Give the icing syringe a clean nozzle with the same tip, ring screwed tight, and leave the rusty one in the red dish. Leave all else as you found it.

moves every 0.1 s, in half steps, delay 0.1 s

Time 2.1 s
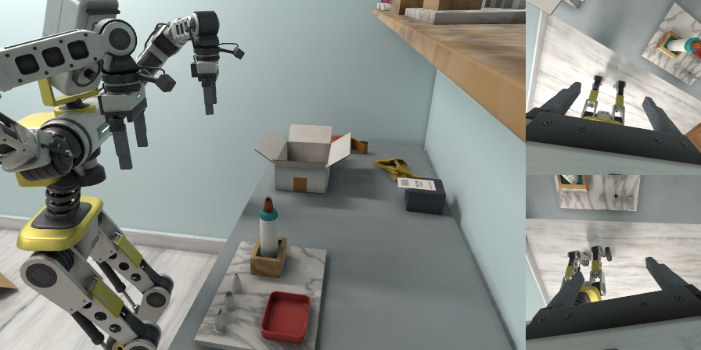C525 R439573422500600500504500400110e378535387 L466572509500600500504500400110e427530569

hold
B503500495
B511500482
B522499465
R503502497 L503502497 B531499449
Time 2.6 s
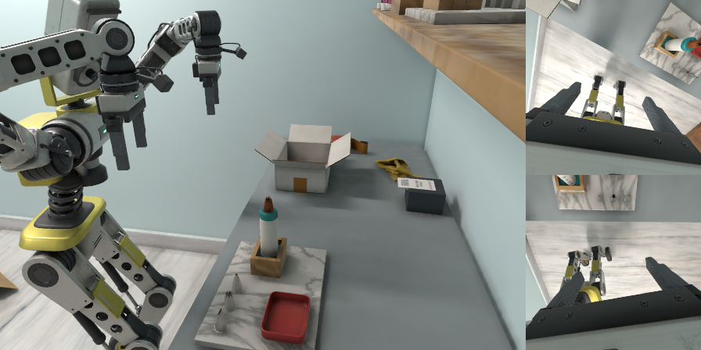C525 R438573419500600500500500400110e377535387 L468572506501600500500500400110e431530568

B537498439
R499500499 L500500497 B540498435
B540498436
B535498442
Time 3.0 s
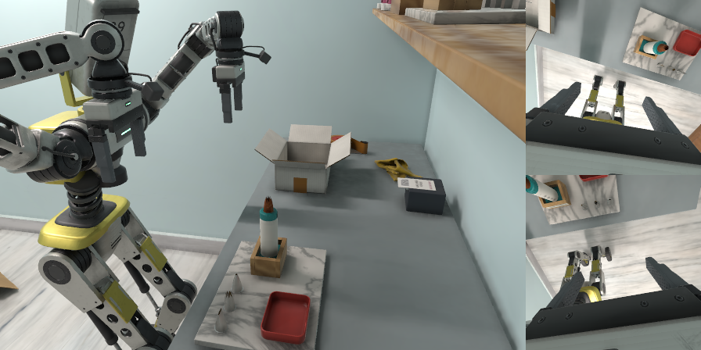C525 R439573406500600500482500402110e372536385 L484572485500600500482500402110e457530555

B528498453
B519499469
B508500486
R501498504 L500500506
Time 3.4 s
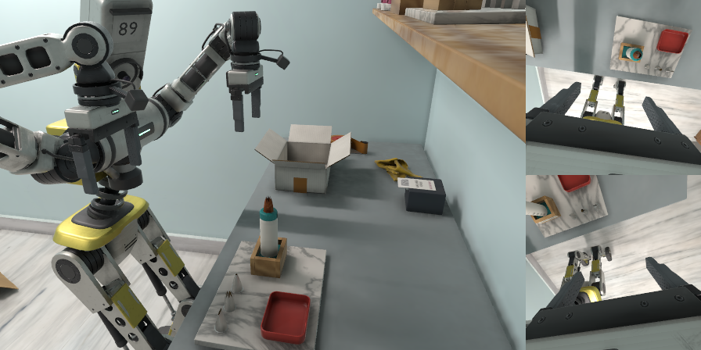C525 R438573397500600500470500405110e368536385 L493572470500600500469501405110e477530540

R500498503 L498498504
hold
hold
hold
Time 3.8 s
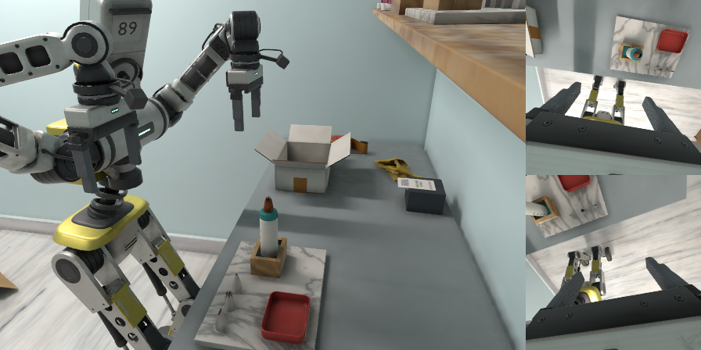C525 R437573397500600500470500405110e368535385 L492572471500600500470500405110e477530540

hold
L508524485500512500494
L516548470500524500486
L520562460500530500500
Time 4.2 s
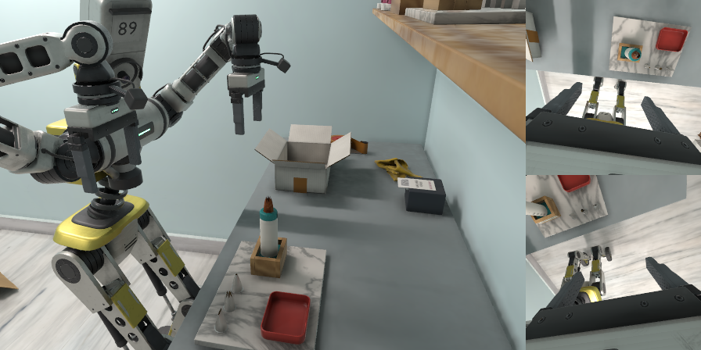C525 R437573397500600500470500405110e368535385 L493576468500600500464500407096e478531539

L521564457500532500492
L522566459500532500500
L523568457499532499493e516536461
L522568459499532499500e513536461
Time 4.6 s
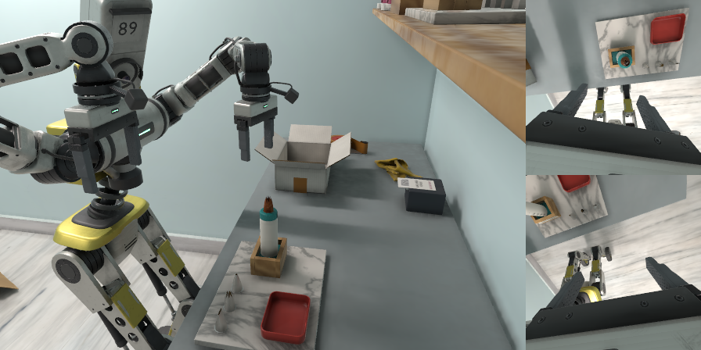C525 R437573397500600500470500405110e368535385 L498590459500600500443500418081e483539531

L522566459500532500494e511540458
L519560461500530500500
L516550467500524500500
L509528481499514499500
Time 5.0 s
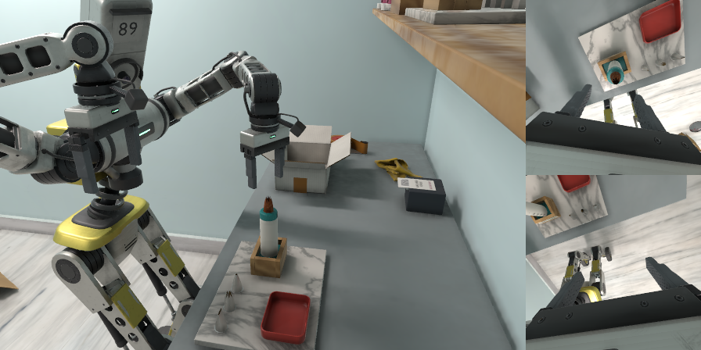C525 R438573397500600500470500405110e368535385 L503604451500600500425500434075e485548522

hold
hold
hold
L500526500499500501490
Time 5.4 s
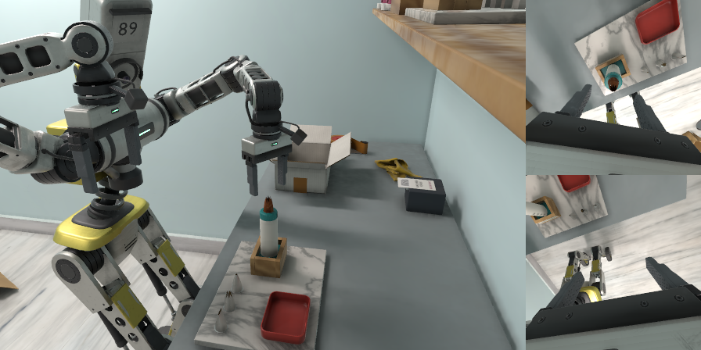C525 R437573397500600500470500405110e368535385 L503606449501600500423500437075e486551519

L499554501500500500481
L500568503
L500564500
L500554500
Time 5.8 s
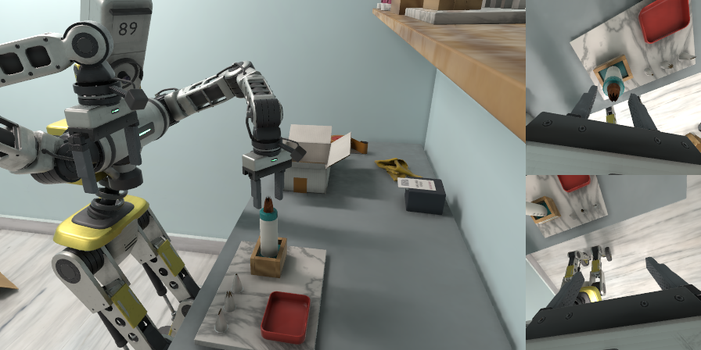C525 R437573397500600500470500405110e368535385 L503617449501600500423500437056e488554520

L500540500
L500520500
hold
hold
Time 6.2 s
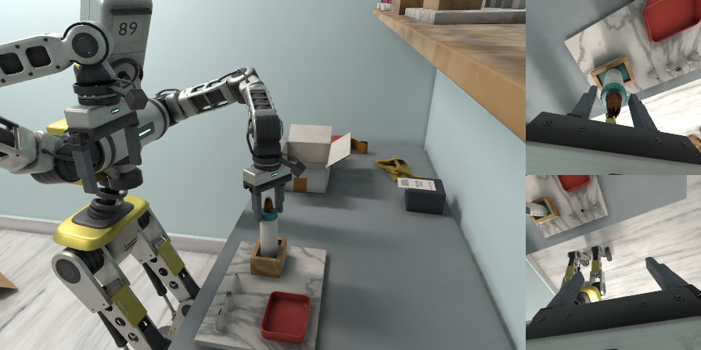C525 R437573397500600500470500405110e368535385 L503624449501600500423500437056e489559519

L500500500499500501460
L500500500499500501460
L500500500500500500460
L500500500500500500490
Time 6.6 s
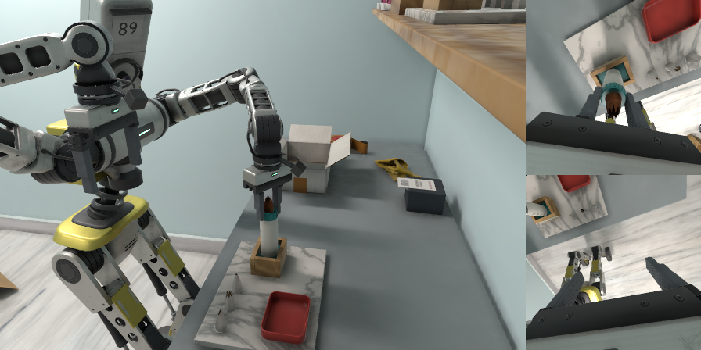C525 R437573397500600500470500405110e368535385 L503624449500600499423500437041e490559520

L500500500500500500490
L500500500500500500490
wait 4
L500500500501452501500e493488495
L500500500501406501500
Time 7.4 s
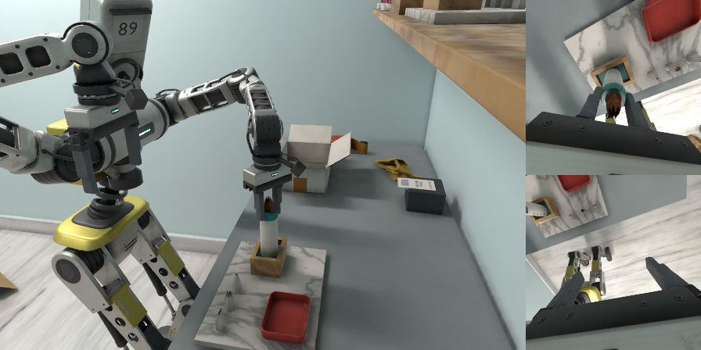C525 R437573397500600500470500405110e368535385 L503624449500600499423500437041e490559520

L500500500500390500500
L500500500500388500500
L500500500500388500500e488478492
L500500500500388500500
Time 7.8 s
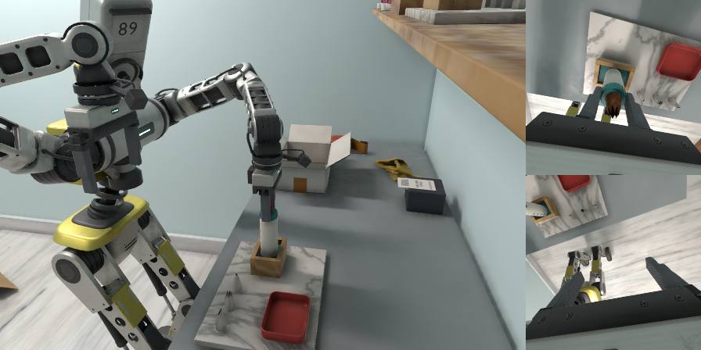C525 R437573397500600500470500405110e368535385 L503624449500600500487500401041e488555519

L500500500500388500500
L500500500500388500500
L500500500501390501500e482478489
L500500500500390500500
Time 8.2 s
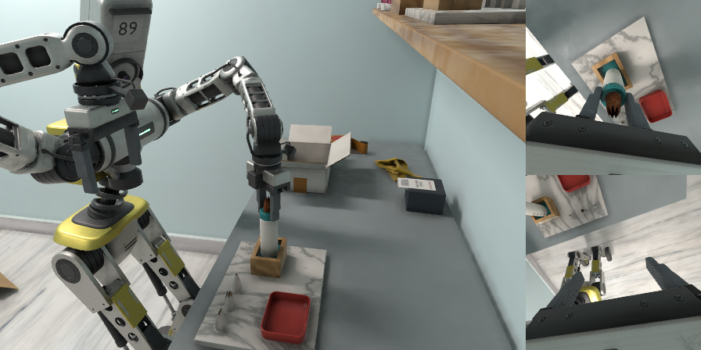C525 R437573397500600500470500405110e368535385 L503624449501600500566500425041e485551517

L499500501500388500500
L499500501500388500500e493492495
L500500500501390501500
L500500500501390501500e499500499
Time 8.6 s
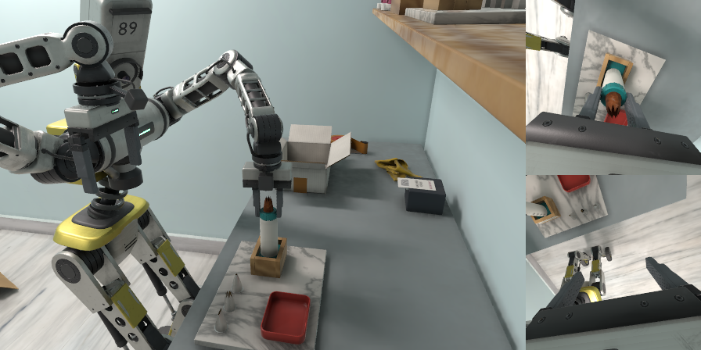C525 R437573397500600500470500405110e368535385 L503624449501600500600499498041e482547515

L499500501500388500500e503502503
L499500501499388501500
L500500500500388503500e501502501
L500500500501388501500e503504500
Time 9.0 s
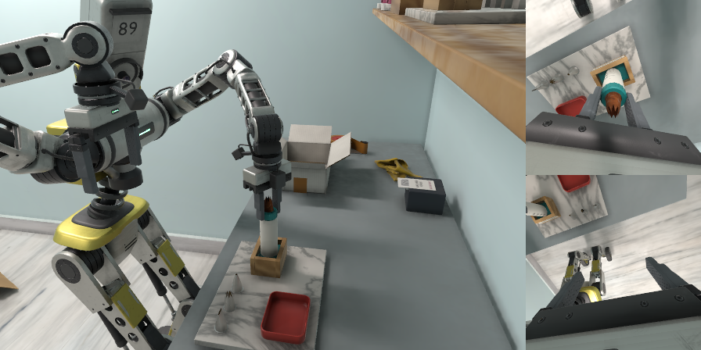C525 R437573397500600500470500405110e368535385 L503624449500600500561500580041e482547514

L500500500500388500500e501502501
L500500500500390500500e501502501
L500500500500390500500
L500500500500388500500e501500501
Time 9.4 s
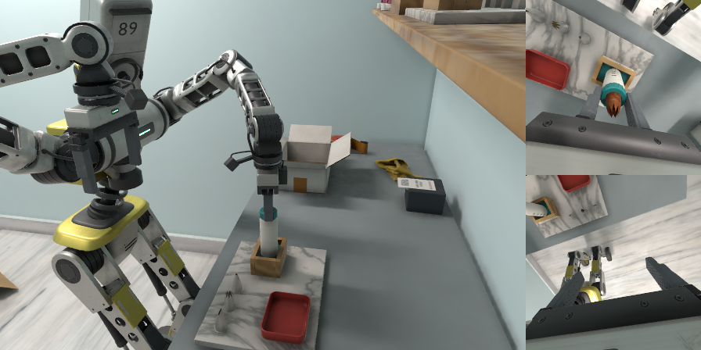C525 R437573397500600500470500405110e368536385 L503624449500600500492500600041e482547515

L500500500500388500500
L500500500499388501500e501500501
L500500500500388500500
L500500500500396500511
